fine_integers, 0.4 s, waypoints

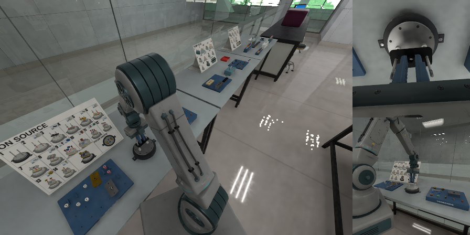R 459 146 102, -11 -6 -99, 49 -87 0, 13. Base. Camera -2 120 698, 66 -26 -71, -37 -93 0
45857,14576,10151,30033,7917,-1842,1323,0,0,0

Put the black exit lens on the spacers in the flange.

45765,14512,6484,30332,8009,-363,743,7,0,-2
